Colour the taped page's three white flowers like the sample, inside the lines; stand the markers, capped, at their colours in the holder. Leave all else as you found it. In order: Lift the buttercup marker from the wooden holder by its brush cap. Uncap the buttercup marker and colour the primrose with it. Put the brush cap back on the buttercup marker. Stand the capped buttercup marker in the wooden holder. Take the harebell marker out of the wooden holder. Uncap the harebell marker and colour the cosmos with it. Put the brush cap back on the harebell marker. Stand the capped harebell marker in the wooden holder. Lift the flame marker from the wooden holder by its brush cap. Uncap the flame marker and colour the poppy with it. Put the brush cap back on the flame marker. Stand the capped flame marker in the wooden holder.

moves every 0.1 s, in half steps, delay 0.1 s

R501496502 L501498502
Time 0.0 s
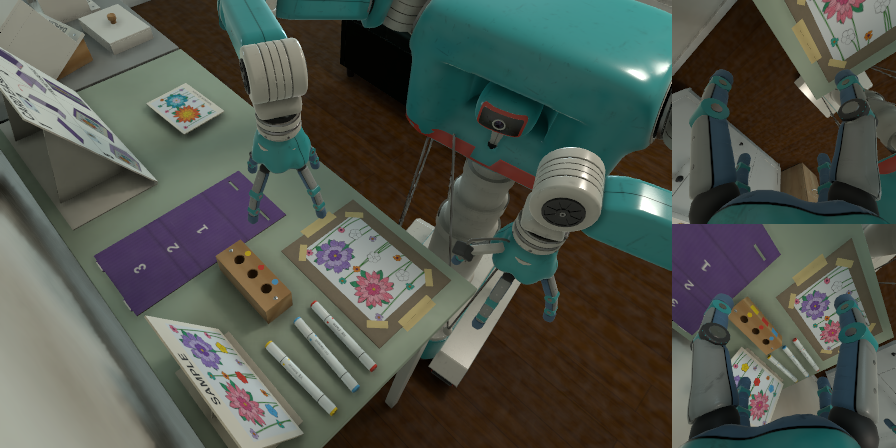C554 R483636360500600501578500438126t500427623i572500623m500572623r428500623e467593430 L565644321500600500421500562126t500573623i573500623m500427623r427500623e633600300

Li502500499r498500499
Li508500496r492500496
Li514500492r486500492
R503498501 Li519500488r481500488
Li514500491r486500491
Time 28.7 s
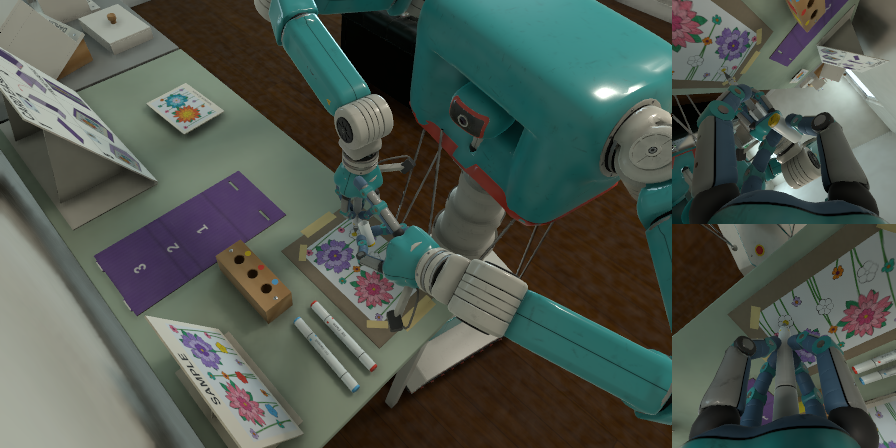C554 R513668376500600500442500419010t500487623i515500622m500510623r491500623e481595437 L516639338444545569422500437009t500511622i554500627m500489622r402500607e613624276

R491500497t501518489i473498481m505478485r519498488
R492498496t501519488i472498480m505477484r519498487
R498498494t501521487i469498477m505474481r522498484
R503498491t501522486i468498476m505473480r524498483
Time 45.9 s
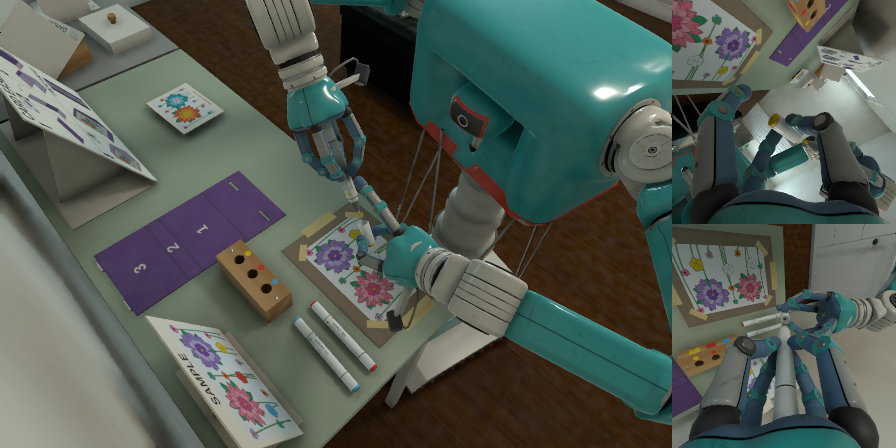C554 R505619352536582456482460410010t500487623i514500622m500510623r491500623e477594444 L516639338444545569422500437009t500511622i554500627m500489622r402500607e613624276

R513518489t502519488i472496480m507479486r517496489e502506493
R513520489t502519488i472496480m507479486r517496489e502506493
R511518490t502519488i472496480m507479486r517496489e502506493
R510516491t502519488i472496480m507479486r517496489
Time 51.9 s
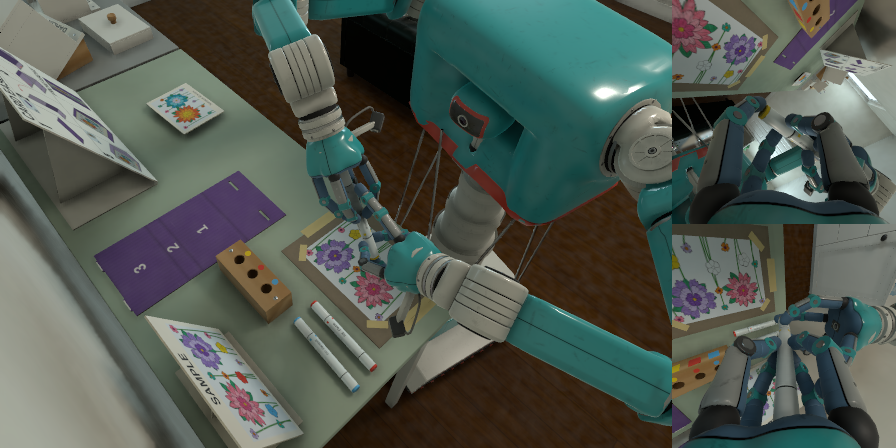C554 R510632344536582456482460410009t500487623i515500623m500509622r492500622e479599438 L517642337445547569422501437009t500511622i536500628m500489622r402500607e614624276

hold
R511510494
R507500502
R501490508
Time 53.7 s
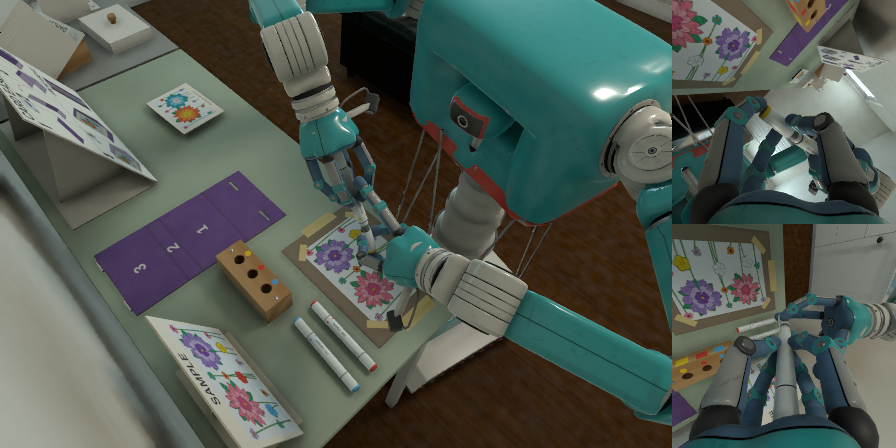C554 R508626348536582456482459410009t500487623i515500623m500509622r492500622e478597441 L516639338444545569422500437009t500511622i534500628m500489622r402500607e613624276

R509512495
R512516492
R512516492
R512516492
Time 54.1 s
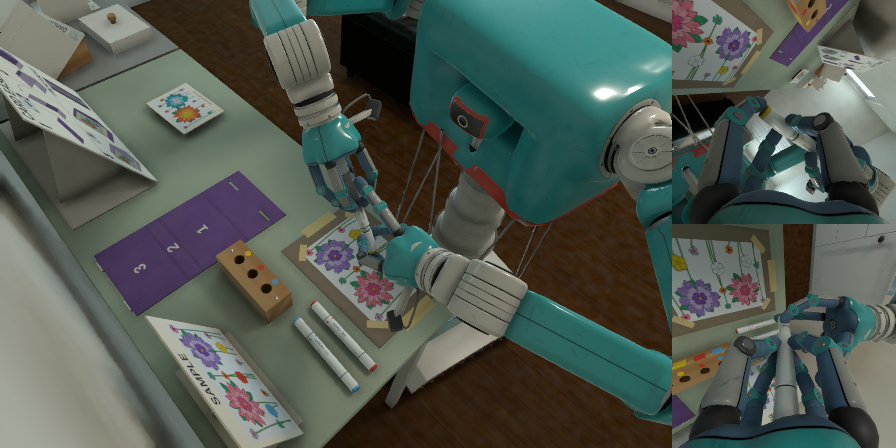C554 R509629346536582456482459410009t500487623i515500623m500509622r492500622e479599440 L516640338444546569422500437009t500511622i535500628m500489622r402500607e613624276

R512516492
R513518489
R515522489
R517526488
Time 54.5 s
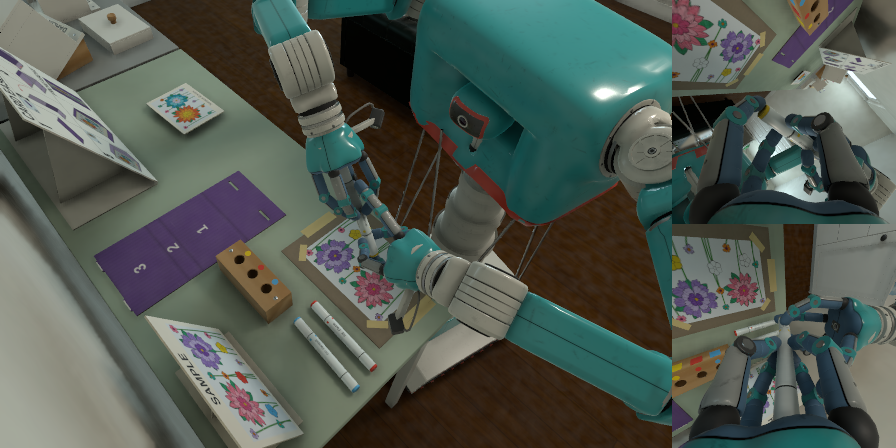C554 R510631345536582456482460410009t500487623i515500623m500509622r492500622e479600438 L517641338445547569422501437009t500511622i536500628m500489622r402500607e613624276

R517528488
R517526488
R515522489
hold
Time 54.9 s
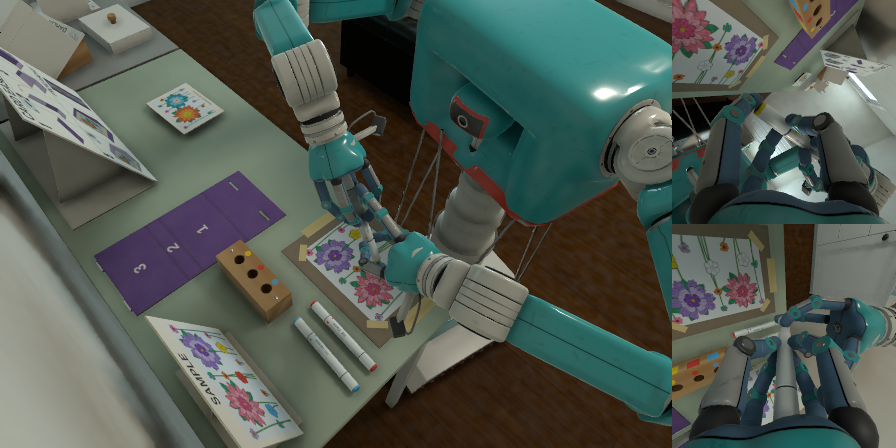C554 R511633344536582456482460410009t500487623i515500622m500509622r492500622e480601437 L517642337445548569422501437009t500511622i541500629m500489622r402500607e614624276

R513516494
R509504501
R502488508
R496478514e495486512
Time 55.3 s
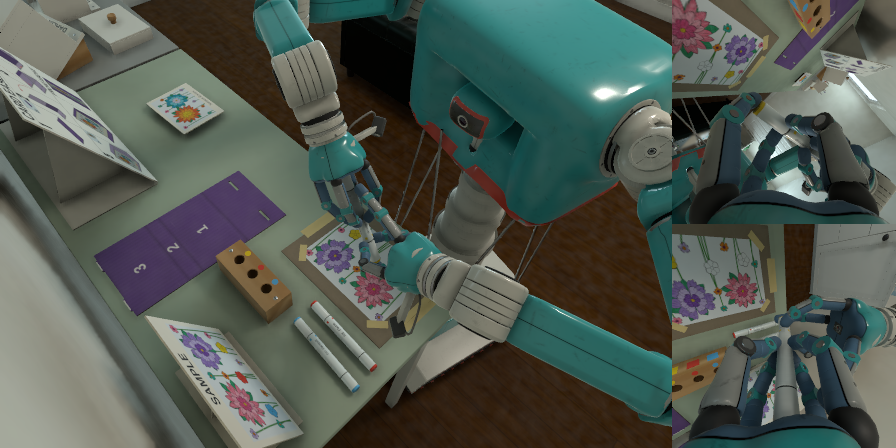C554 R510631345536582456482460410009t500487623i515500623m500509622r492500622e479600438 L517641338445547569422501437009t500511622i540500629m500489622r402500607e613624276

R493472517
R492470515
R492472513
R497482509
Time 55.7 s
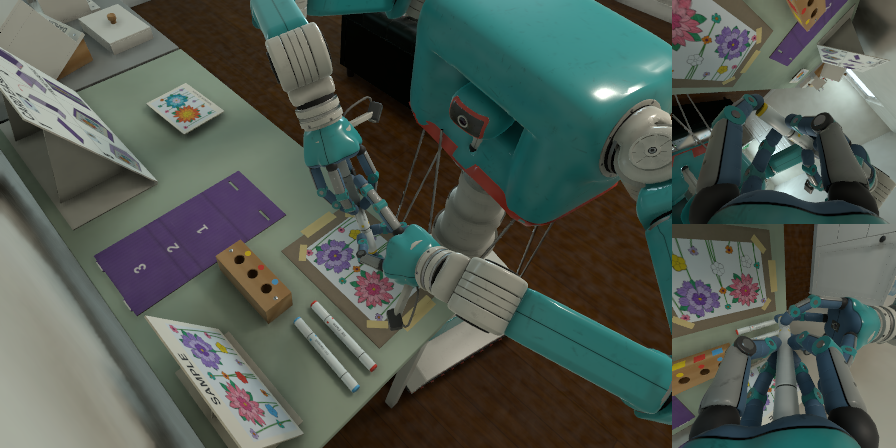C554 R509627347536582456482460410009t500487623i515500623m500509622r492500622e478597441 L516639339444546569422500437009t500511622i539500629m500489622r402500607e613624276

hold
hold
hold
R504502499
R507508496
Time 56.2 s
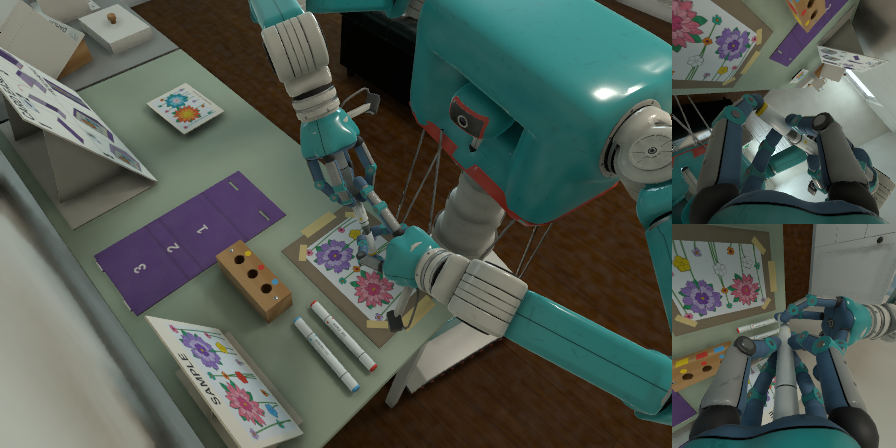C554 R508626348536582456482459410009t500487623i515500623m500509622r492500622e478597441 L516639338444545569422500437009t500511622i539500629m500489622r402500607e613624276

R508512493
R508512493
hold
hold
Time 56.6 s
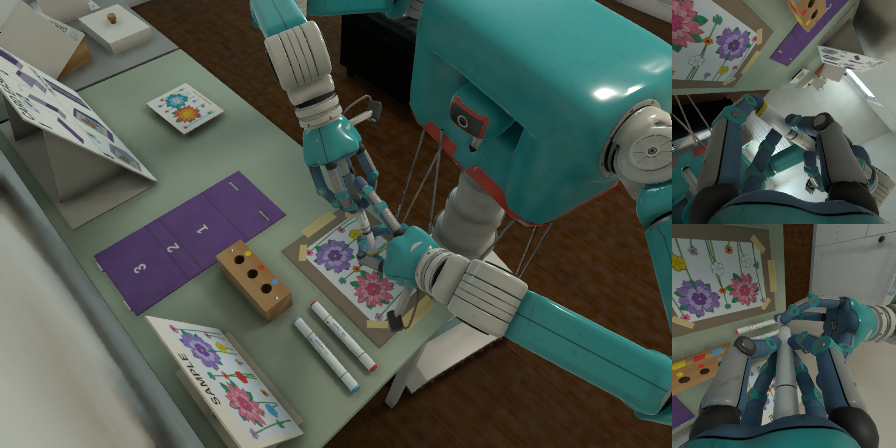C554 R509629346536582456482459410009t500487623i515500623m500509622r492500622e479598440 L516639338444546569422500437009t500511622i539500629m500489622r402500607e613624276

hold
Li490500498
Li486500498
hold
Li487500498
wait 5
R508506499 L504502501
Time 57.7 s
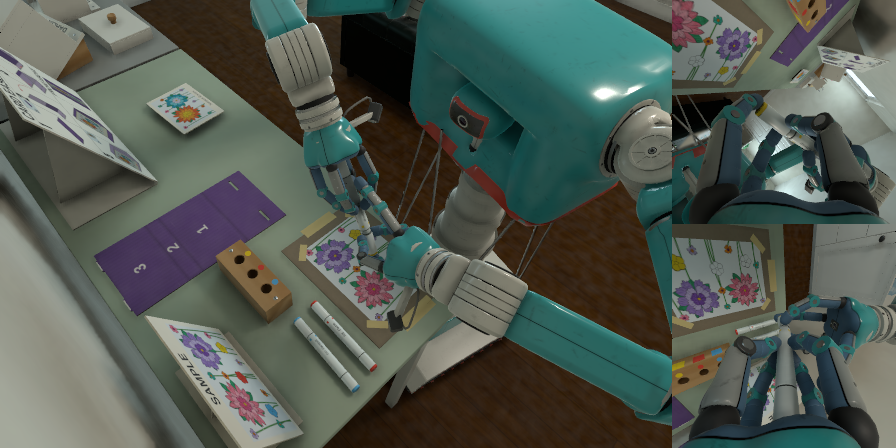C554 R509629346536582456482459410009t500487623i515500623m500509622r492500622e479598440 L516639338444546569422500437009t500511622i539500628m500489622r402500607e613624276

R513514500 L508512499
R521528500 L516526499
R527540500 L523538499
R534552500 L531550498
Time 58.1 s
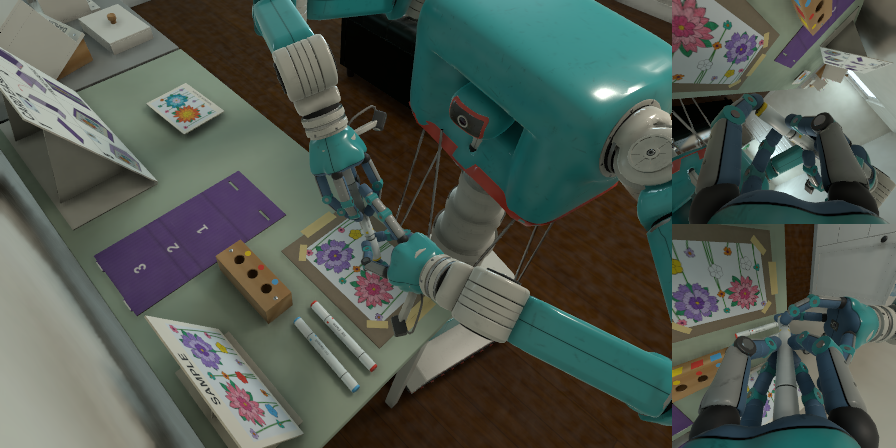C554 R513636346536582456482459410009t500487623i515500623m500509622r492500622e478601439 L520647338444545569422500437009t500511622i539500628m500489622r402500607e617626276

R537560498 L535556497
R539564498e502524493 L535560497
R540562500 L535560499
R540562500 L535560499
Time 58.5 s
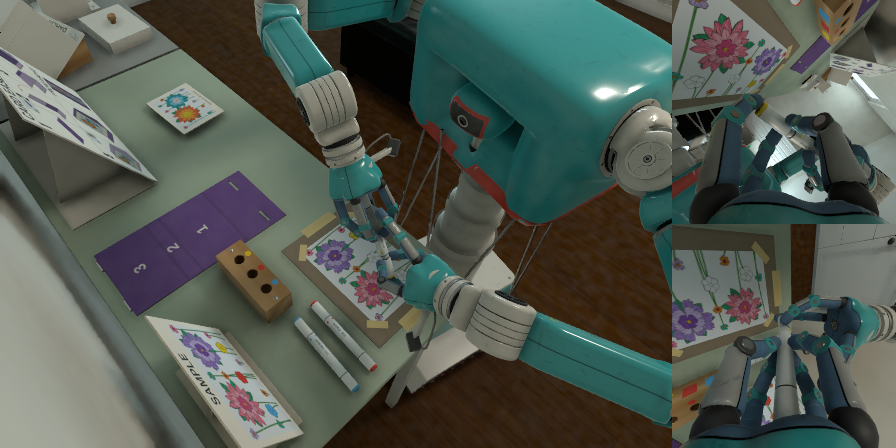C554 R520648346536582456482459410009t500487623i515500623m500509622r492500622e479606438 L527659338444546569422500437009t500511622i539500628m500489622r402500607e625631277

R537562498 L535560497
R535556499 L530554496
R532548500 L527546498
R523534501 L519530500
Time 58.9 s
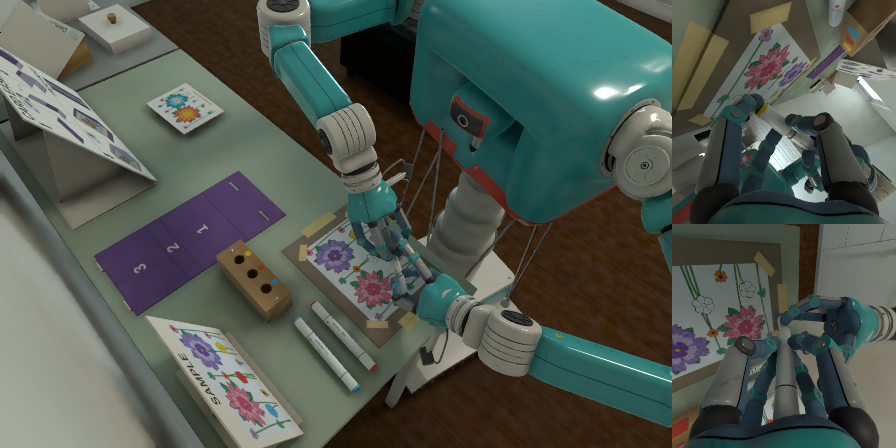C554 R527661345536582456482459410009t500487623i515500623m500509622r492500622e480613435 L534671337444546570422500437009t500511622i539500628m500489622r402500607e632636280

R515520499 L510518499
R508508499 L504506499
R504502501
hold
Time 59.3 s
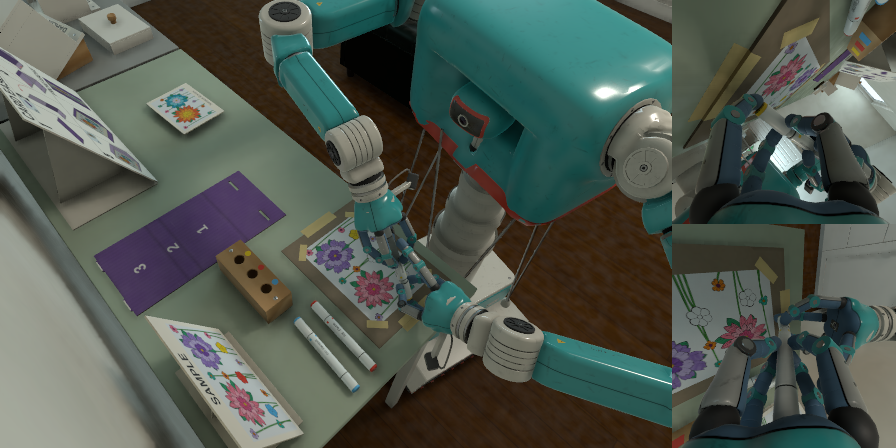C554 R528663345536582456482459410009t500487623i515500623m500509622r492500622e481614435 L535674337445546570422501437009t500511622i539500628m500489622r402500607e633637280

hold
R503500501 L498496501
R503502501 L498500501
R503504501 L498502501
R503506501 L500502500
R503506501 L500502500
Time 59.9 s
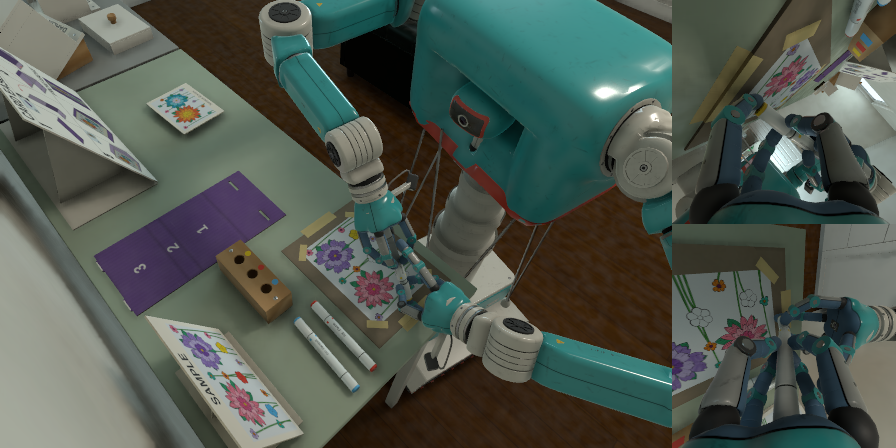C554 R528665345536582456482459410009t500487623i515500623m500509622r492500622e481615435 L536675337445546570422500437009t500511622i539500628m500489622r402500607e633638280

R503504501 L498502501
R503504501 L498502501
R503506501 L498504501
R503506501 L498504501
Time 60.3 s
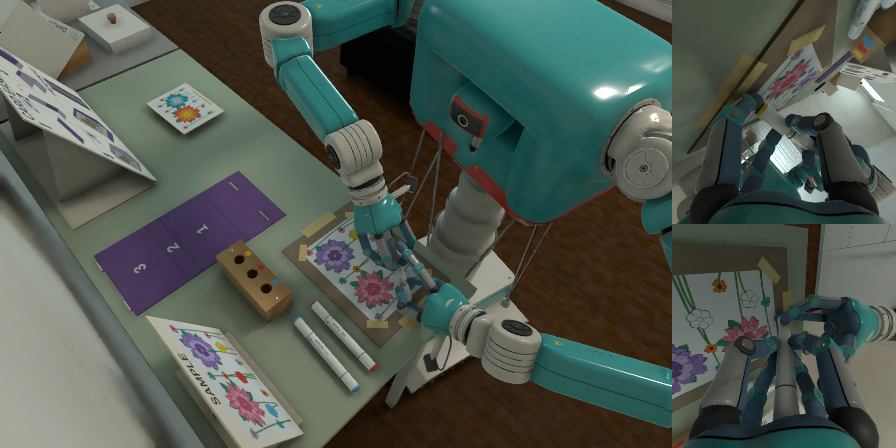C554 R528666345536582455482459410009t500487623i515500623m500509622r492500622e481616435 L536677337445546570422500438009t500511622i538500628m500488622r402500607e633639281

R503496501 L500496500
hold
hold
hold
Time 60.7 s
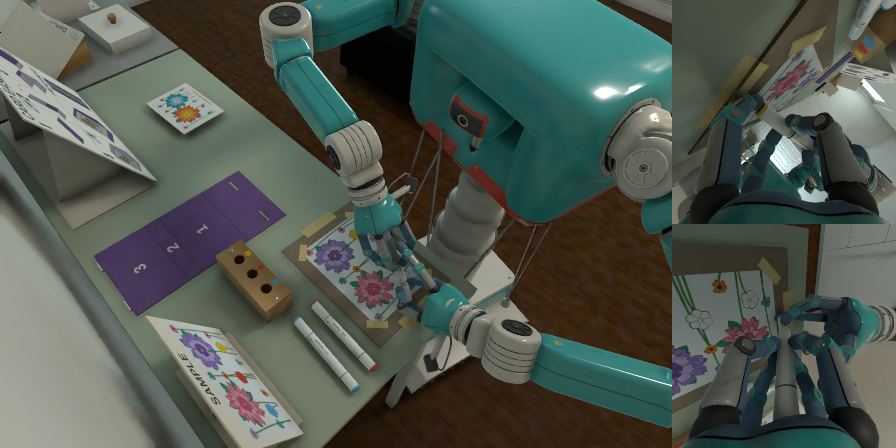C554 R529666345536582456482459410009t500487623i515500623m500509622r492500622e481616435 L536676337445546569422500438009t500511622i539500628m500488622r402500607e633638281

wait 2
R502498499 L498498501
R501500497
R503502497
R504506494
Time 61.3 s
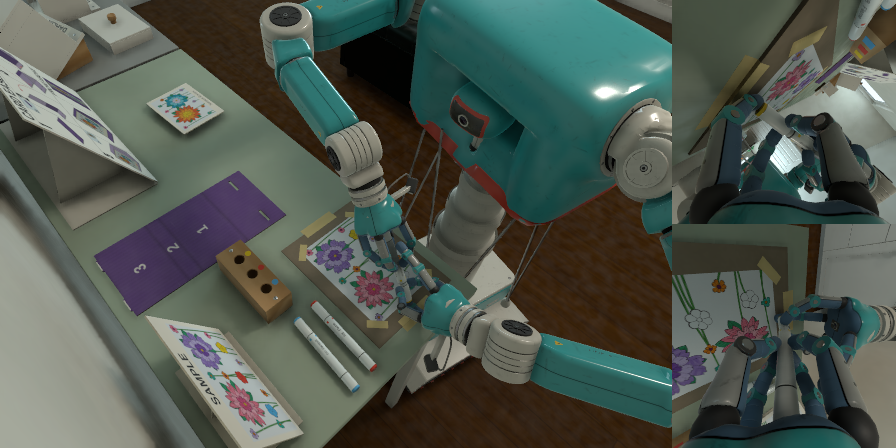C554 R529666345536582456482460410009t500487623i515500623m500509622r492500622e481616434 L536677337445546569422500437009t500511622i539500628m500489622r402500607e633639281

R504508494
R504508494
R504506494
R506508494
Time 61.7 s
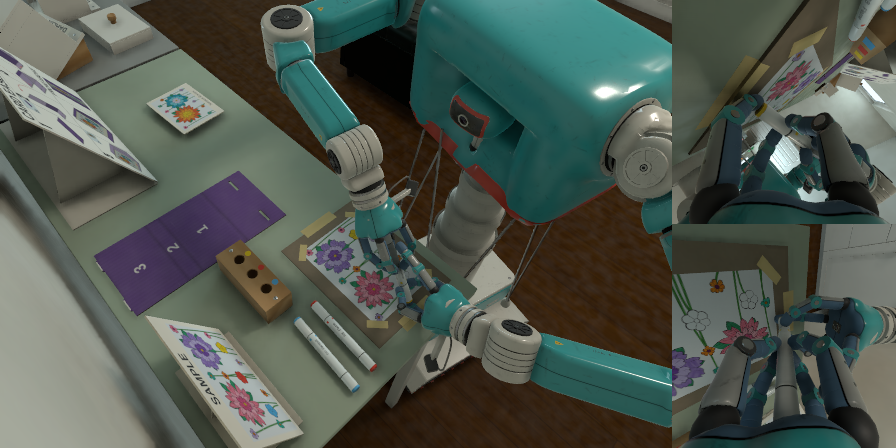C554 R529667344536582456482460410009t500487623i515500623m500509622r492500622e482617433 L536677337445546569422500437009t500511622i538500628m500489622r402500607e633638281

R506510494
R506512494
R508514493
R510516491
R510518491
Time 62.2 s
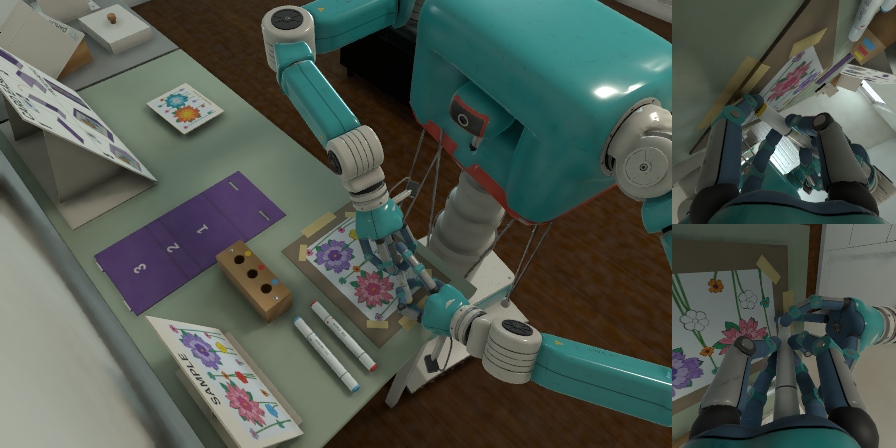C554 R529667344536582456482460410009t500487623i515500623m500509622r492500622e482617433 L536677337445547569422500437009t500511622i538500628m500489622r402500607e633638280

R510520491
R511522490
R513524489
R501498497 L501498497500500500500
R500500500
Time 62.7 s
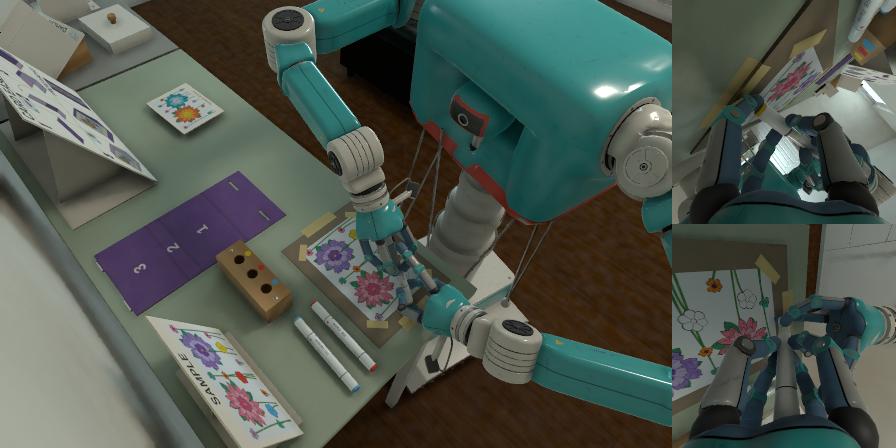C554 R529667344536582456482460410009t500487623i515500623m500509622r492500622e482617433 L536677337445547569422501437009t500511622i538500628m500489622r402500607e634638280

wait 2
R502502499
hold
R503502501
R501498504
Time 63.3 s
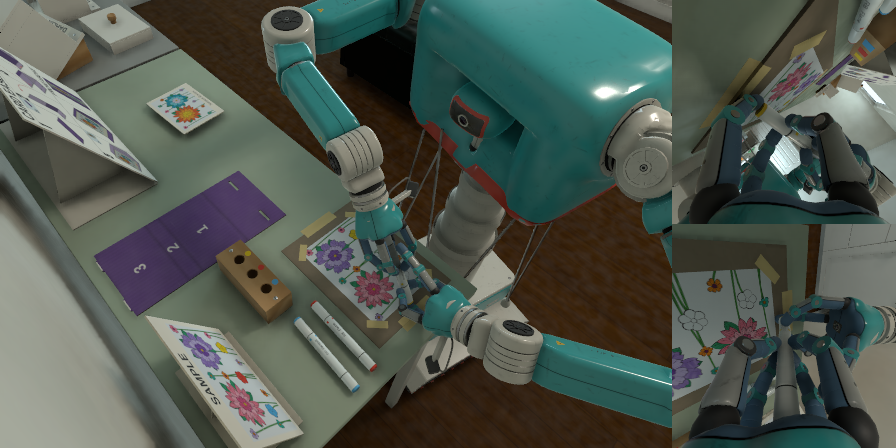C554 R529667344536582456482459410009t500487623i515500623m500509622r492500622e482617433 L536677336445547569422501437009t500511622i538500628m500489622r402500607e634638280

R498494507
R496488508
R494486508 L500500500
R496486508
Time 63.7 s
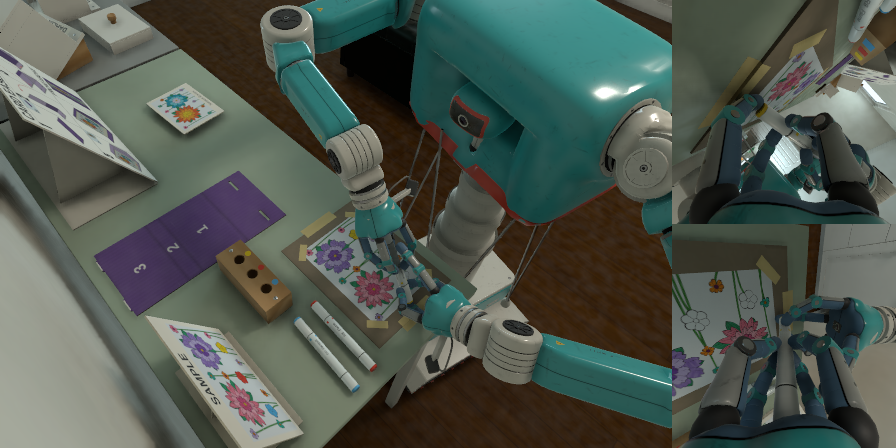C554 R529666344536582456482459410009t500487623i515500623m500509622r492500622e481617434 L536677337445547569422500437009t500511622i538500628m500489622r402500607e633638280

hold
hold
hold
R496490506
R493480511
